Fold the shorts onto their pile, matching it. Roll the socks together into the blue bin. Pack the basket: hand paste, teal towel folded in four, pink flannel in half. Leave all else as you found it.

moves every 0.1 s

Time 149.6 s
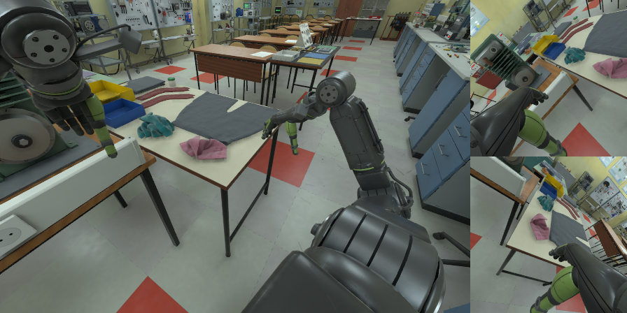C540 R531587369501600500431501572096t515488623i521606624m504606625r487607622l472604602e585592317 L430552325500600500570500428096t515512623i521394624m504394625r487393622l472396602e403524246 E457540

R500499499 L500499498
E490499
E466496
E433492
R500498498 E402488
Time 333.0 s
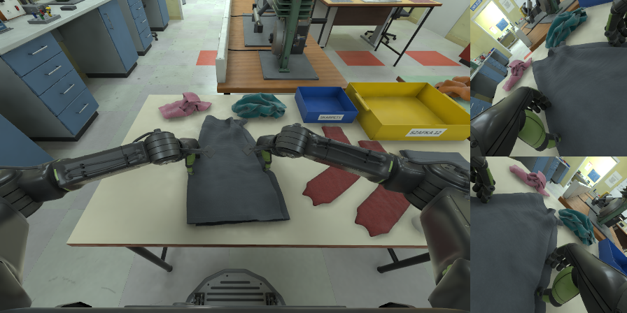C550 R521627351500600500478500598048t515515624i521578625m504578625r487579622l473581610e597579296 L461625347500600502493502400056t515489624i521418625m504417625r487417622l473415609e389577288 E500550

L500503499
Lm500500501
hold
Lt501500501
Rt501500501 Lt501500500
hold
R500503499
Rm501500500 Lm500499500
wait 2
R500503499499501500500 L500503499500500500500i501499500
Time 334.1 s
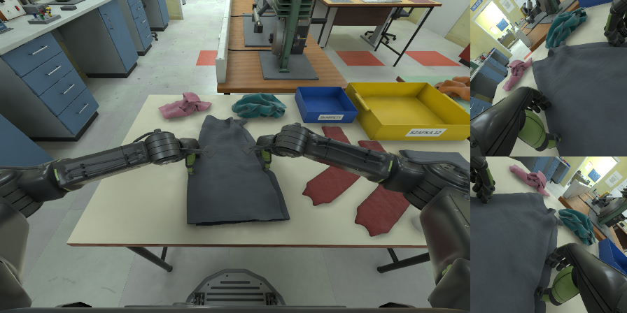C550 R521627351500600499479501598047t514515625i521578625m505578625r487579622l473581610e597579296 L461625347500600502493502400056t515489624i521418625m504418625r487417622l473415609e389577288 E500550

R500502499t501504499i500498500m500499500r500494500l500494500 Lt500496500i500502500m500501500r500506500l500506500
Rt501511499i500495500m499497500 Lt501489500i500505500m500503500
Rt502518497i500491499m499496499 Lt501483498i500509499m500505499
R501503499t501517497i500491499m500495499r500497500l500498500 Lt501482498i500510499m500506499r500503500l500503500
Rt501514497i500491499m500494499r500496500l500496500 Lt501485497i500510499m500507499r500505500l500504500
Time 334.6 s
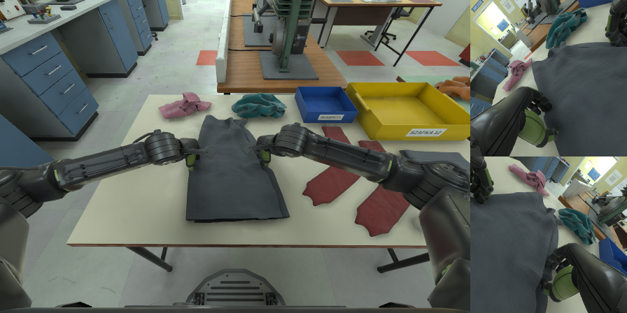C550 R521627351500600499479501598025t516532622i521571624m504573624r487572622l473575610e596579296 L461625347500600503493503400034t516473623i521425625m504423624r487424622l473422609e389577288 E500550

Rt500505499r500495500l500495500 Lt500492499m500506500r500506500l500506500
Rt500504499i500494499m500496500r500495500l500495500 Lt500494499i500508499m500506500r500507500l500506500
Rt500500501i500497500m500497501r500496500l500496500 L499503497t500498500i500505500r500505500l500506500
Rt500504499i500495499m500497500r500497500l500497500 Lt500495499i500507499m500505500r500505500l500505500
R500503498i500496500m500497500r500497500l500497500 L500503498t500497500i500505500
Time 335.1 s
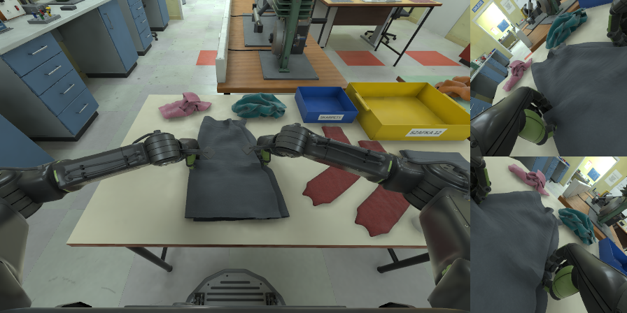C550 R521627351500600499479501598015t516536622i521565624m504567624r487566622l472568610e596579296 L461625347501600503493503400021t516467622i521432624m504430624r488432622l473431609e389578287 E500550

Rt500507498i500494499m500496499r500497500l500497500 Lt500493499i500507499m500504500r500503500l500503500
Rm500497500 Lt500492498i500507499m500504499r500503500l500503500
Rt500506499i500495500m500497500r500498500l500498500 L499504498t500492498i499507499m500505500r500503500l500503500
Ri500496500r500498500l500498500 Lt500493498i499507499m500505499r500503500l500503500
Rt500504499m500498500r500497500l500497500 Lt501493498r500503500l500503500
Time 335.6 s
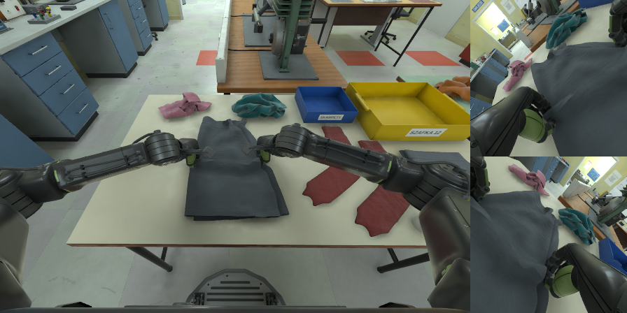C550 R521627351500600499479501598005t516541621i521561624m504563624r487562622l472564610e596579296 L461625348501600503493503400011t516462622i521437624m504435624r488437622l472435609e389578288 E500550

Rt500505499i500495499m500497500l500497500 L500503498i500506499m500504499r500503500l500503500
Rr500498500 Lt500493498i500506499m500504500
Rt500505499i499495499m500497500r500498500l500498500 Lr500502500l500502500
Rt500506498i499494498m500497499l500498500 Lt500493498i500507498
Rr500498500 Lt501492498m500504499r500502500l500502500
Rt500506498l500498500 Li500507498
Ri500494499m500497500
Li500508498m501504499r500501500l500501500
Rr500499500 Lt500492497r500501500
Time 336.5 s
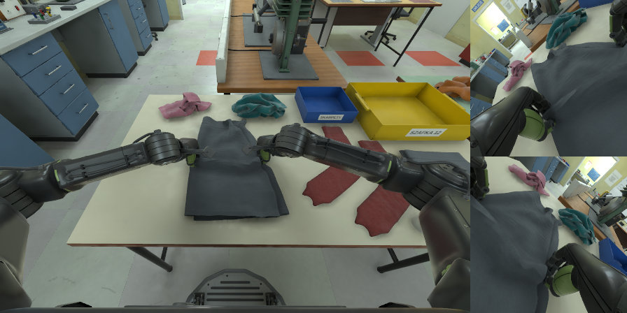C550 R521627351500600499479501598003t516542621i521560624m504560625r487558622l472559610e596579296 L461625348501600503494503400007t516461622i521439624m504438625r488442622l472440609e389578288 E500550

Rt500507497i500493498m500497499r500498500l500499500 Ll500501500
Rt500508497m500497499 Lt500491497m500504499r500501500
hold
Ll500501500
Li499508498m500505499r500501500
R501499498500500499500i500493498 L500499497
R501492498501500499500 L500493497501500500500
R500484498503499500500 L500485498502500500500t501490497i500508498m500505498r500501500l500501500
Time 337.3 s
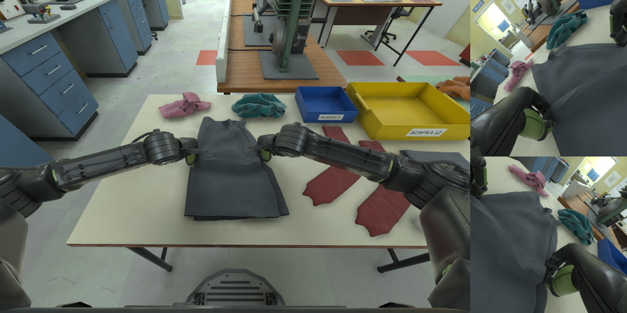C550 R521625350501600500479500598002t516542621i521559625m504560625r487556622l472558610e597579295 L461623347501600504494504400005t516460622i521441624m504440625r488443622l472441609e389577287 E500550

R499478498504499500500m501496499l500499500 L500479498503500501500
R500476498504500500500i499493498 L501476498504500501500i500507498r500501500l500502500
R500476499505500500500 L501475499504500500500t501490496i499508497m500505498r500501500
R500476499505500500500t501509497r500499500 L501476499503500500500r500501500
R500477499504500500500 L501477499503500500500
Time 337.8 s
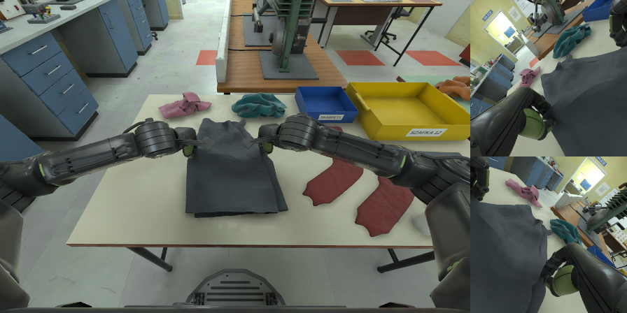C550 R520613350500600509479491597002t516542622i520559625m505559625r487556622l472557610e598575296 L461611347500600510494510401003t516460622i520442624m503440625r488445622l472443609e388574288 E500550

R499478499504500500500i500492497 L501478499503501500500i500507498
R499480498503500500500l500499500e501490503 L501480499502501500500e499490502
R499485498502500500500m500496498 L501485499502500500500e500491503
R501492499 Lr500501500
Lt501489496
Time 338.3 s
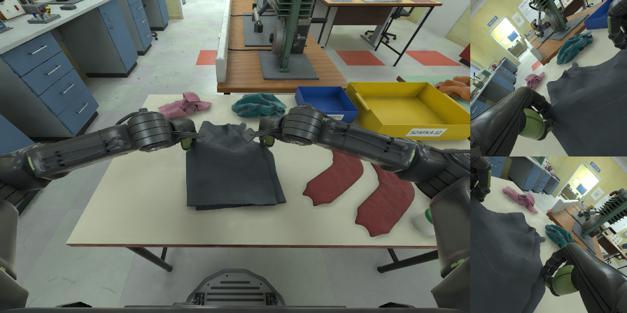C550 R520606350500599513479488597001t517542622i521559625m504559625r487555622l472556610e598572297 L462604347500599513493513401003t516459622i521442625m503440625r488445622l472443609e388570289 E500550

L500499499i500508497
R500499499501500500500
Ll500501500
R500499499
hold
R500493499501500500500 L500493499501500500500
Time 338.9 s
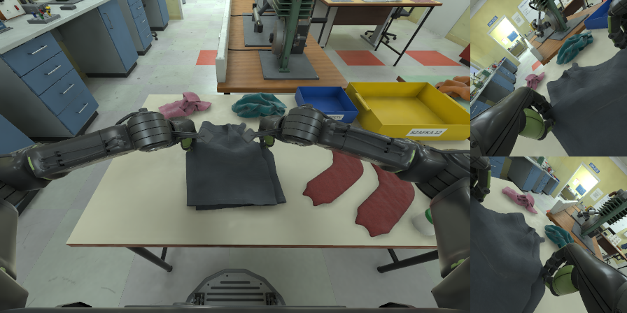C550 R520606350500599513479487597001t517542622i521559625m504559625r487555622l472556610e598572297 L461604347500599513493513401003t516460622i521442625m503440625r488446622l472444609e388570289 E500550

R500483499502500500500 L500484499503500500500
R501475498504500500500 L500476499504500500500
R501472498505501500500 L500472500504500500500
R502471499505501500500 L501470500505500500500
R501470500505500501500 L501470501505500500500
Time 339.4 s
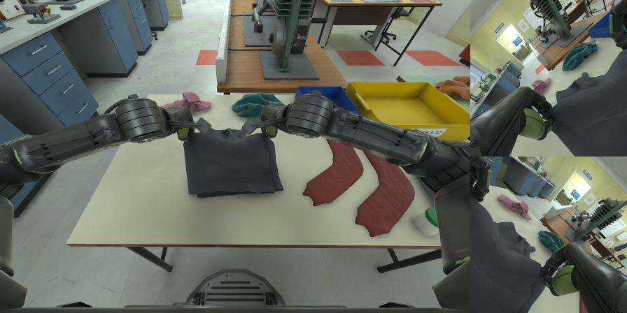C550 R521594351500598520480480596001t517542622i521559625m504559625r487555622l472556610e599567298 L462592347500598520493520402003t516460622i521442625m503440625r488446622l472444609e388566290 E500550

R502470500505500500500e502484502 L501470502505500500500
R502469500505501500500 L501469503505500500500
R502469500505501500500 L501469503506500500500
R502470500505501500500 L501470503506500500500
R503471501506501500500 L502470504506500500500e502486504
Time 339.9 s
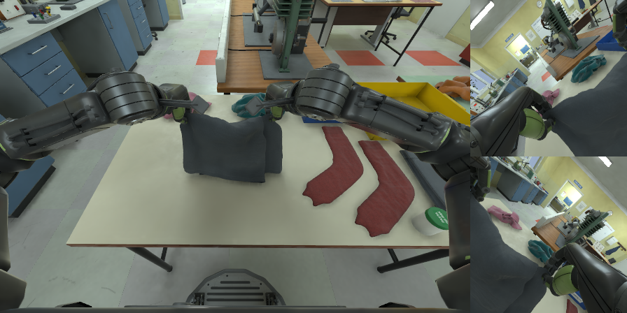C550 R522578352500596529481471594001t517542622i521559625m504559625r487555622l472556610e599560299 L462577349500596530493530405003t516459622i522442625m503440625r488446622l472444609e389560292 E500550

R503470503506501501500 L502471506506500500500
R504471506506501501500 L502472509506500500500
R504472509506501501500 L503472512506501500500
R504473511506502501500 L504472515506501501500
R504474513506502501500 L504473516506500501500
